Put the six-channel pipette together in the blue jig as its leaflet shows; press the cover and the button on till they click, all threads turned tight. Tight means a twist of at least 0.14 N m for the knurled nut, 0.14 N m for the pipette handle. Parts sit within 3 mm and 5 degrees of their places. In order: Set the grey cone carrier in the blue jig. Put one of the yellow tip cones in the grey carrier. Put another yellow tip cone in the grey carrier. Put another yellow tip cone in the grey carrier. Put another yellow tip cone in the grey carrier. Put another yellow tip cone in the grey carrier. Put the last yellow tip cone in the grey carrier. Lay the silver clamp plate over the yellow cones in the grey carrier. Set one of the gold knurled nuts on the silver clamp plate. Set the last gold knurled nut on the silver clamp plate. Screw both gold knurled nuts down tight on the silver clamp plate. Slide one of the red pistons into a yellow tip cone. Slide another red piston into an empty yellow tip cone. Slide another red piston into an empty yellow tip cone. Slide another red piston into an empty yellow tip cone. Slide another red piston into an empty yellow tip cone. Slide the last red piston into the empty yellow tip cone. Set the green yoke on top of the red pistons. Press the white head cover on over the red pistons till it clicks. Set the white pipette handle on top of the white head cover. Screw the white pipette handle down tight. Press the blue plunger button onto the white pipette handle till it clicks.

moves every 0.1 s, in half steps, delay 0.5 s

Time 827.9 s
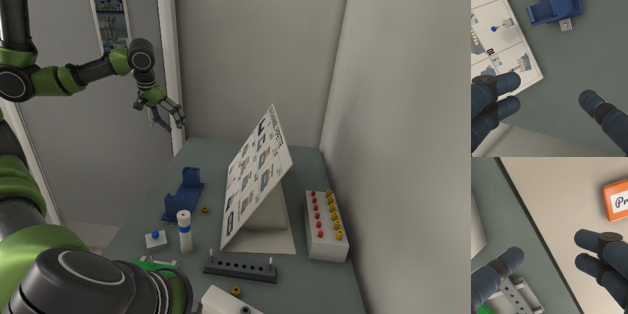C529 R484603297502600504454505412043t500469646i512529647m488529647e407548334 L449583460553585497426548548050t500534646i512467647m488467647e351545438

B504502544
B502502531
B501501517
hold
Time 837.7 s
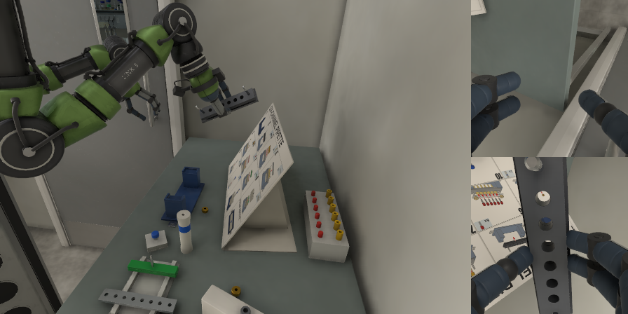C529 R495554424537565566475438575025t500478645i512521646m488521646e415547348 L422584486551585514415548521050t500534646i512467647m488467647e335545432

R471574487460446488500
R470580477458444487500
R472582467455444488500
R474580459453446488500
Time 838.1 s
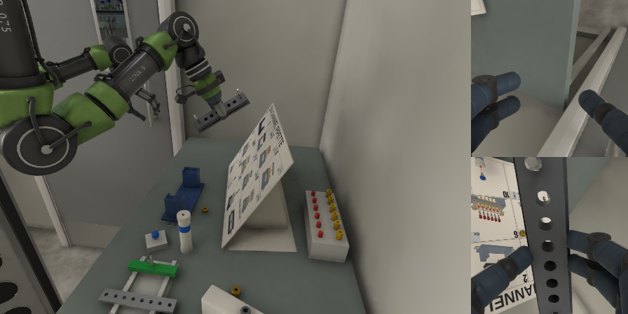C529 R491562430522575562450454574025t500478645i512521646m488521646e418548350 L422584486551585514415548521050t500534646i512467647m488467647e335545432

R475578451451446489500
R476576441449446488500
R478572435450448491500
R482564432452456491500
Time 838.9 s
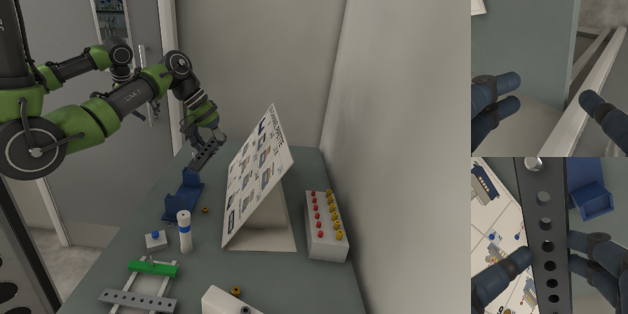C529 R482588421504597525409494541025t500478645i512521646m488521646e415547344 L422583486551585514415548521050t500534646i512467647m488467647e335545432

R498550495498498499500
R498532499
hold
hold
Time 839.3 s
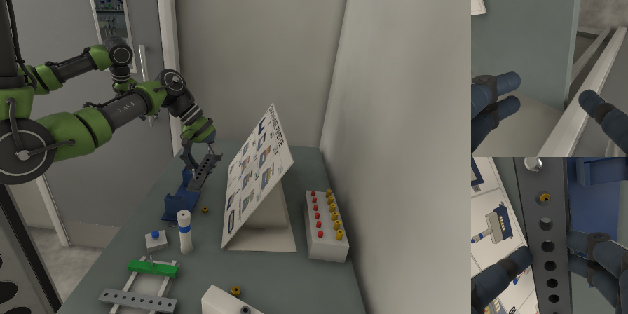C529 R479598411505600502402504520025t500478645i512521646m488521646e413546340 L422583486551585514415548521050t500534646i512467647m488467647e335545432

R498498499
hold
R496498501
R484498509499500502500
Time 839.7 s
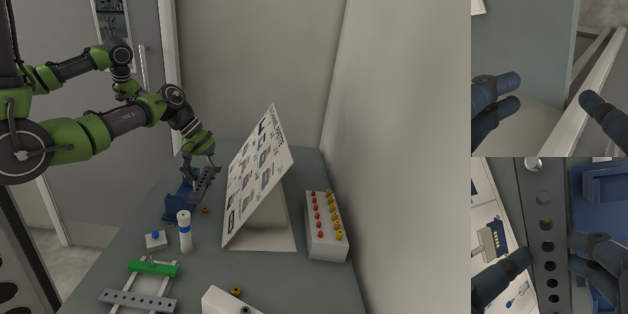C529 R479606409505600499402505518025t500478645i512521646m488521646e413546340 L422583486551585514415548521050t500534646i512467647m488467647e335545432

R468498518
R454498528501498504500
R446498532
R443498535501498504500
R444500533501498504500
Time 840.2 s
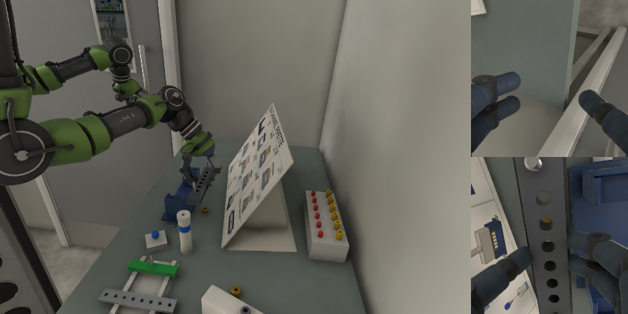C529 R479607409505600499402505518025t500478645i512521646m488521646e413546340 L422583486551585514415548521050t500534646i512467647m488467647e335545432

R451506529501498504500
R460512522501498504500
R476516515501498504500
R487516506
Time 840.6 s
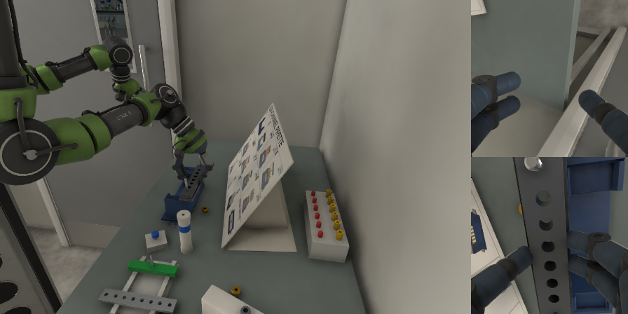C529 R472607414503600499402503517025t500478645i512521646m488521646e415546340 L422583486551585514415548521050t500534646i512467647m488467647e335545432

R495516502
R498514499
R498510499
hold
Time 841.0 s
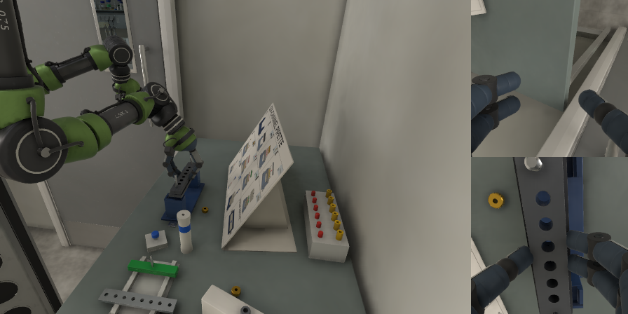C529 R464608419501600499401501516025t500478645i512521646m488521646e418547340 L422583486551585514415548521050t500534646i512467647m488467647e335545432

hold
hold
R499500497t500509498i500492498m500492498
Rt500503499i500497499m500497499
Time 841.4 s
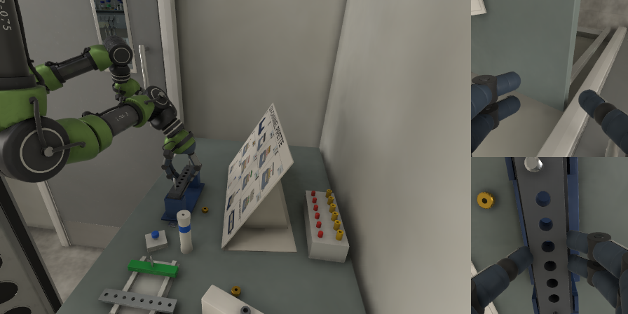C529 R463611419500600499401500516025t500478645i512521646m488521646e418547341 L422583486551585514415548521050t500534646i512467647m488467647e335545432

Rt500499500i500501500m500501500
R500496500t500498500i500502500m500502500
R500492500t500497500i500503500m500503500
R500484500t500496500i500504500m500504500
R499468497
R499448497i500503500m500503500
R499418497t500498500
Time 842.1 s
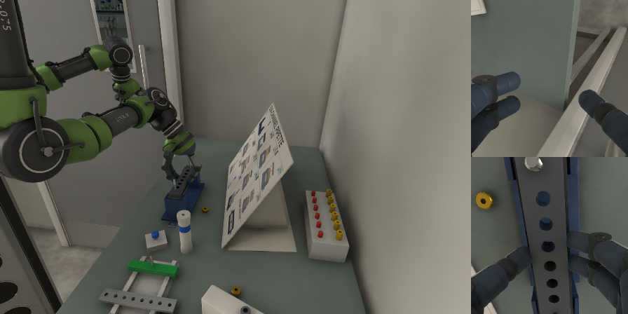C529 R463611419500600500401500516028t500477645i512522647m488522647e418547341 L422583486551585514415548521050t500534646i512467647m488467647e335545432

R501390498t500499500
R507370487499502497500
R516362474498504495500
R537364456496508492500
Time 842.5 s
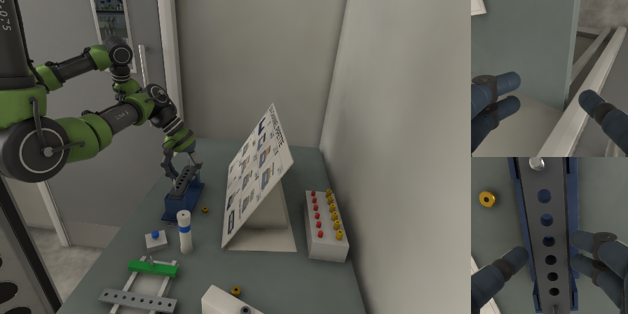C529 R463608419500600500401500516035t500473645i512526647m488526647e418547341 L422584486551585514415548521050t500534646i512467647m488467647e335545432

R558370444496512492500
R586382437494518492500
R607394436494524492500
R628412439496528494500
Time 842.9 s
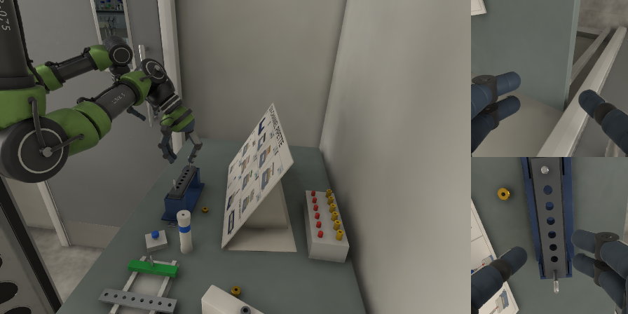C529 R464590419501600500401501516038t500472645i512527647m488527647e418547341 L422583486551585514415548521050t500534646i512467647m488467647e335545432

R641426444497530497500
R652440450498530499500
R657450452497532501500
R663462454499532502500
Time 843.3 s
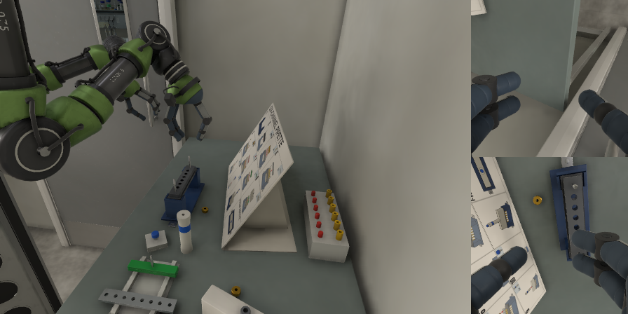C529 R474569410505600498403505523038t500472645i512527647m488527647e417547343 L422583485551585514415548521050t500534646i512467647m488467647e335545432

R665472454501530504500
R667484453502530507500
R666494451504528508500
R664510444504526508500
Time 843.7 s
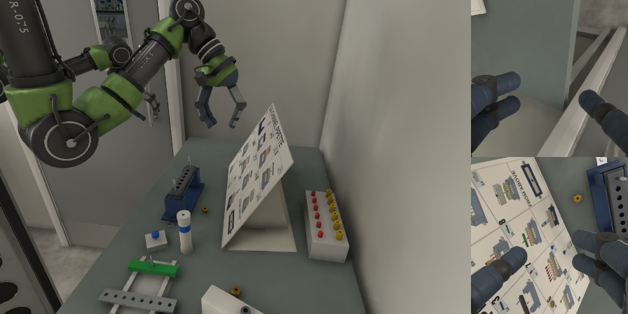C529 R497557401505600496408506539038t500472645i512527647m488527647e424548357 L422583486551585514415548521050t500534646i512467647m488467647e335545432

R658524437504524506500
R646542429505522504500
R629556423506518502500
R603576418506514500500
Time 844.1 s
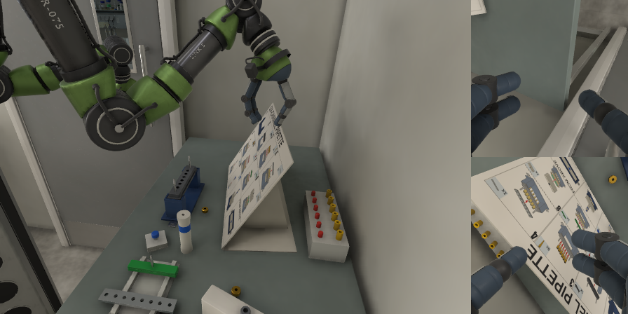C529 R524553394500600496416503554038t500472645i512527647m488527647e443545368 L422584486551585514415548521050t500534646i512467647m488467647e335545432

R577590419505510498500
R547604428504506495500
R523608440
R503602461502500494500
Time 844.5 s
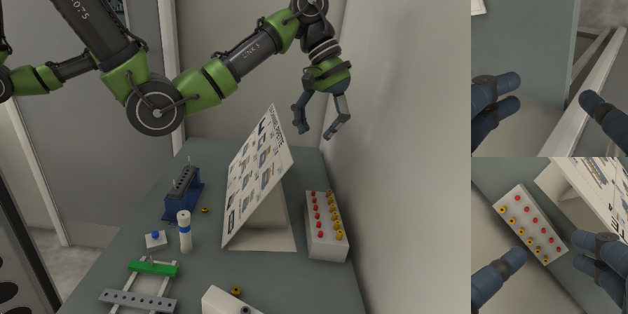C529 R550557383495600499424497565038t500472645i512527647m488527647e463538370 L422584486551585514415548521050t500534646i512467647m488467647e335544432

R495584479
R492552493
R494524498
hold
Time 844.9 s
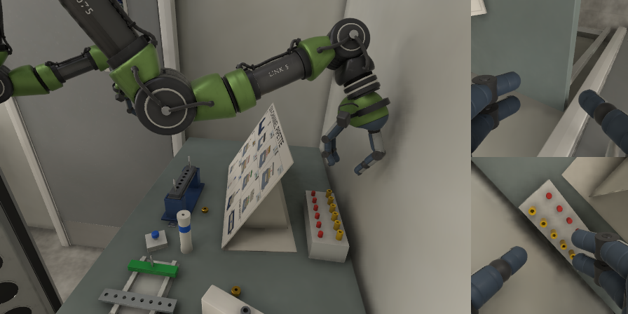C529 R562571370495600502428496569038t500472645i512527647m488527647e470535366 L423583485551585514415548521050t500534646i512467647m488467647e335544432

hold
hold
hold
R501510515500498500500t500508500i500495500m500495500
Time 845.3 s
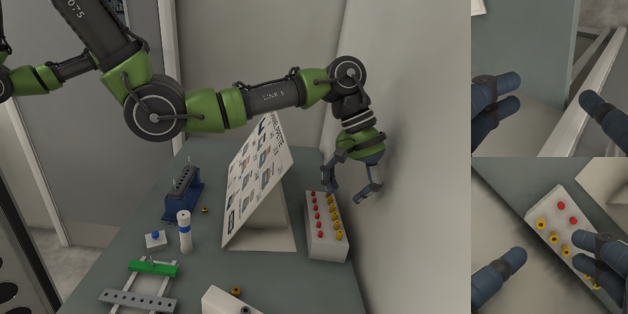C529 R562584367497600502428496569038t500472645i512527647m488527647e466537363 L422583485551585514415548521050t500534646i512467647m488467647e335544432

R507522534500496500500t500510500
R514542562500490500500t500505500i500495500m500495500
R522554582500486500500t500505500i500495500m500495500
R525564596500482500500t500502500i500495500m500495500
R525566598500482500500t500503499i500498499m500498499
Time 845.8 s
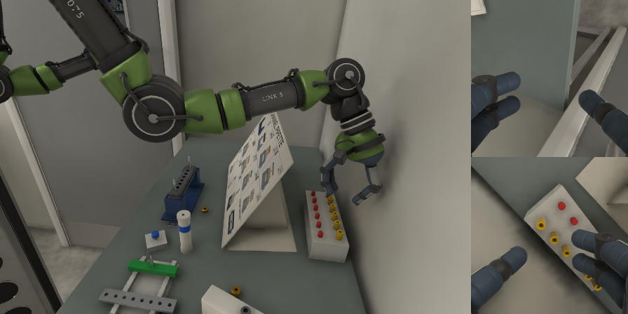C529 R562585367498600502428497569038t500472645i512527647m488527647e466537363 L422583485551585514415548521050t500534646i512467647m488467647e335544432

R521558586501486498500t500510496i500492497m500492497
R515544567501490498500t500503499i500497499m500497499
R507524539t500508498i500493499m500493499
R502510518t500510496i500491498m500491498
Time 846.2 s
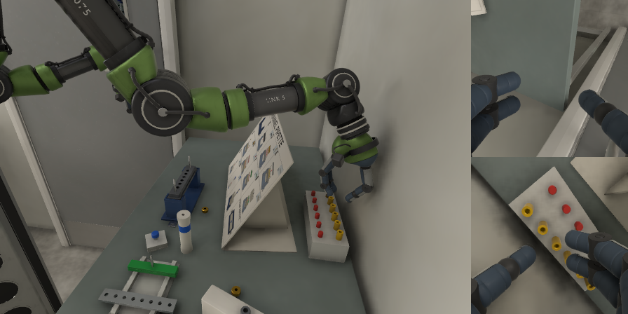C529 R565592377497600502424496565023t500480645i512521647m488521647e469536366 L422583485551585515415548521050t500534646i512467647m488467647e335544432

Rt500495502i500502501m500502501
Ri500505502m500505502
hold
hold
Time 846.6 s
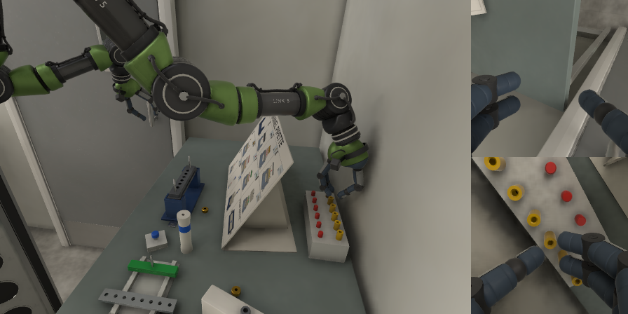C529 R569602390497600502419496559011t500487643i512515645m488515645e475531372 L423584486551585514415548521050t500534646i512467647m488467647e335544432

R501488515503512497500
R504478536504524495500
R508464560507540492500
R511458576510550491500
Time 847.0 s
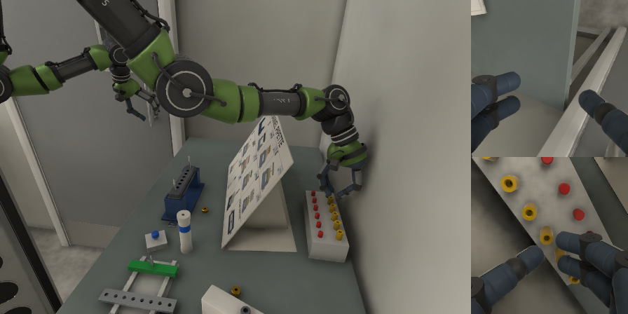C529 R569602392497600502419497558013t500484645i512515646m488515646e476530374 L422583485551585514415548521050t500534646i512467647m488467647e335544432

R511458576510548489500
R508466562508542490500
R504478537504526495500
hold
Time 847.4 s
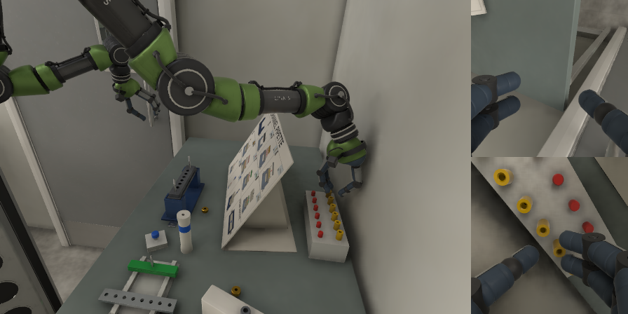C529 R570601395499600503423497564017t500482645i512517647m488517647e476529375 L422583485551585515415548521050t500534646i512467647m488467647e335544432

hold
hold
hold
hold
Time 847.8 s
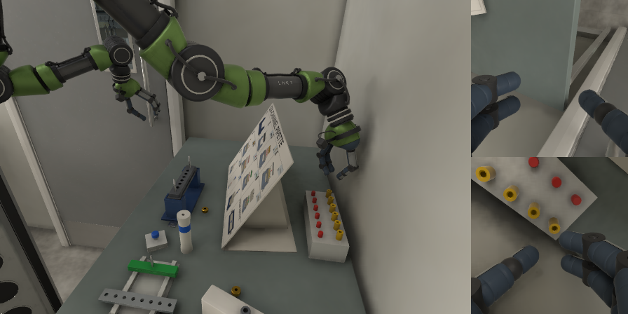C529 R572595407506599508443497582017t500482645i512517647m488517647e480525381 L422584486551585514415548521050t500534646i512467647m488467647e335544432

R497502501 L498504499
R497516501e500518500 L498518499e502518501
R496532499e500536500 L498534499e502536501
R496546499e500552500 L498546499e504552501
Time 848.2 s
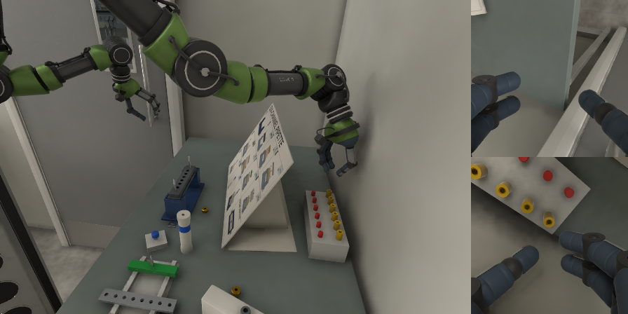C529 R572594408507599508445497584017t500482645i512517647m488517647e481523382 L422583485551585514415548521050t500534646i512467647m488467647e335544432

R498542499e500548500 L498544499e504548501
R498528499e502532501 L498530499e504534501
R498512499
hold
hold
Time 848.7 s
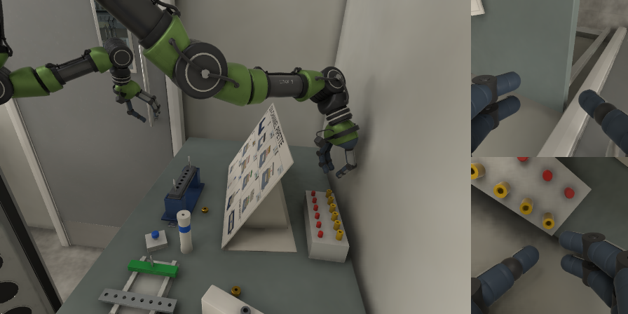C529 R572597408507599508445497584017t500482645i512517647m488517647e481525383 L422586485551585514415548521050t500534646i512467647m488467647e335547432

R498522499503500499500
R503544499
R503562499
R503560499
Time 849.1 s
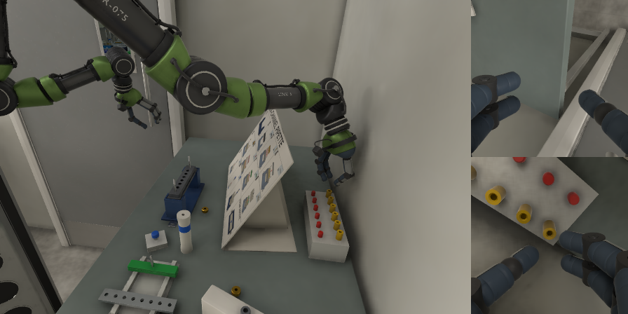C529 R572602408507599508445497584017t500482645i512517647m488517647e481532382 L423592485551585514415548521050t500534646i512467647m488467647e335553432

R498542499
R496520499
hold
hold
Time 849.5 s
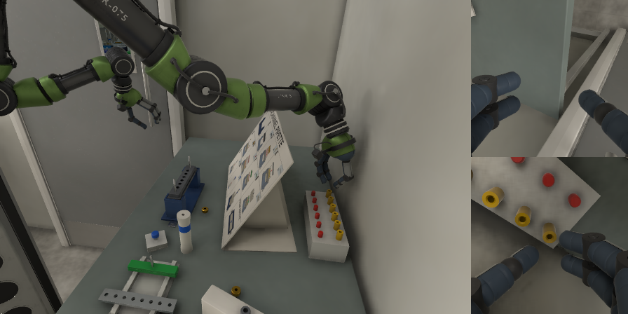C529 R572605408507599509445496584017t500482645i512517647m488517647e482531383 L422592485551585514415548521050t500534646i512467647m488467647e335553432

hold
R498498499
hold
hold
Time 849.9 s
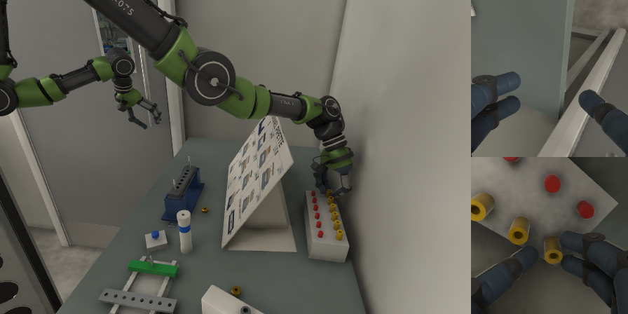C529 R573614408507599509445496584017t500482645i512517647m488517647e485527384 L423592485551585514415548521050t500534646i512467647m488467647e335553432

hold
Rt500505500i500495500m500495500
hold
Rt500505500i500495500m500495500
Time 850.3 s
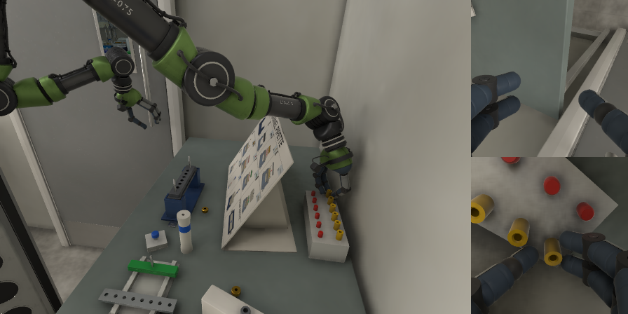C529 R573614408507599509445496584017t500482645i512517647m488517647e485528384 L422592485551585514415548521050t500534646i512467647m488467647e335553432

Rt500505500i500495500m500495500
Rt500505500i500495500m500495500
Rt500499500i500497500m500494500
Rt500502499i500498499m500498499
Rt500504498i500497498m500498498
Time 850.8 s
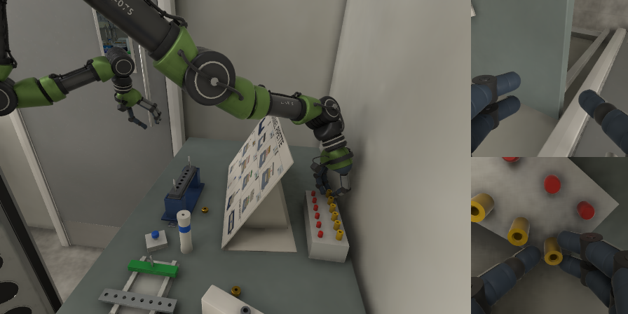C529 R573614408507599509445496584011t500485645i512514647m488514647e485527384 L422592485551585514415548521050t500534646i512467647m488467647e335553432

Rt500506498
Ri500497499m500498499
hold
Ri500496499m500497499
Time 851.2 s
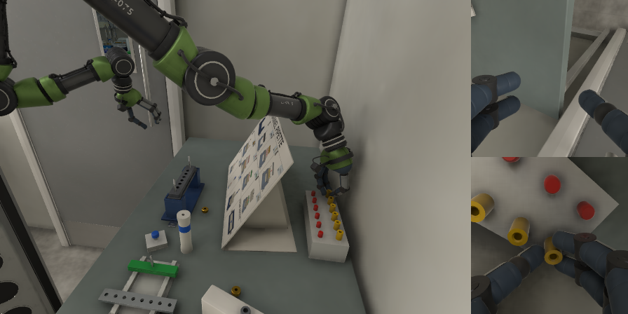C529 R573614408507599509445496584006t500488646i512511647m488510647e485527384 L422592485551585514415548521050t500534646i512467647m488467647e335553432

hold
hold
hold
hold
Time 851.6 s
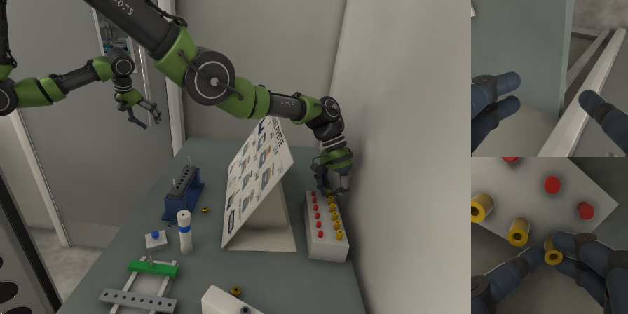C529 R573614408507599509445496584005t500489645i512511647m488511646e485527384 L422592485551585514415548521050t500534646i512467647m488467647e335553432

R496498499
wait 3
R496476499
R496452499
R498412499
R496384501
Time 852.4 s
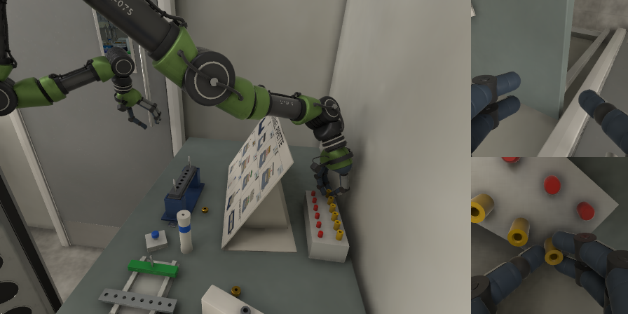C529 R573614408507599509445496584005t500489645i512511647m488511647e485528384 L422592485551585514415548521050t500534646i512467647m488467647e335553432

R490356505501502498500
R480342510501504496500
R464336517500504494500
R450338527498502489500
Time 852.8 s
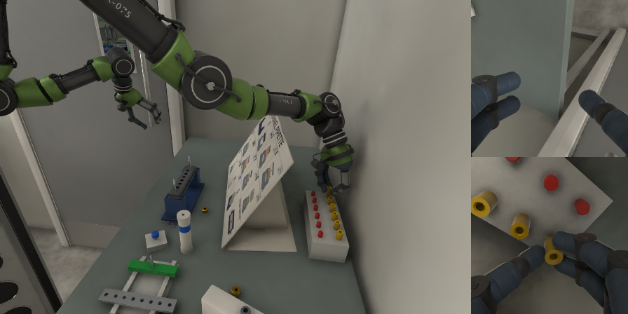C529 R573610408507599509445496584005t500489645i512511647m488511647e484529383 L423592485551585514415548521050t500534646i512467647m488467647e335553432

R430346537495500485500
R414356544494496481500
R397368551490492480500
R385382555485486478500
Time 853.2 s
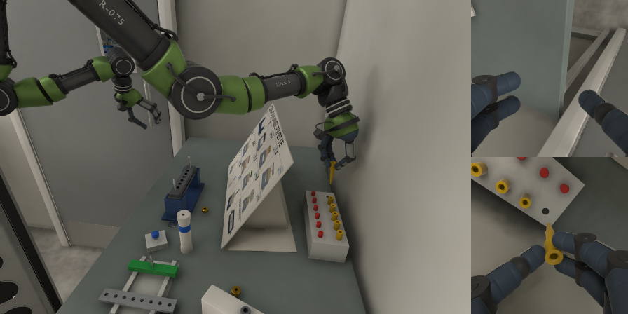C529 R571587409509599510446497584005t500489645i512511647m488511647e479534382 L422592485551585514415548521050t500534646i512467647m488467647e335553432

R371398558480478480500
R361412557474472482500
R351430555470464489500
R344450551468456495500
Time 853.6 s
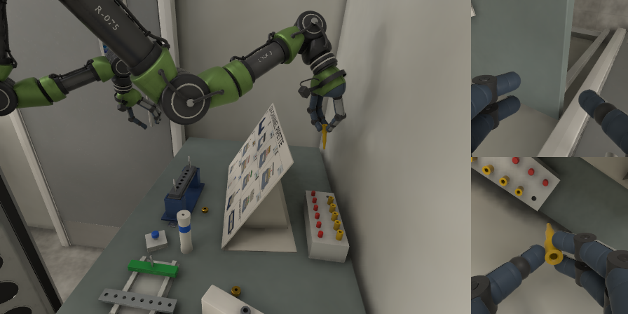C529 R561562415518598507446504584005t500489645i512511647m488511647e473538384 L422592485551585514415548521050t500534646i512467647m488467647e335553432

R339476547467446503500
R336500537469438510500
R339530530474432520500
R345556519480430527500
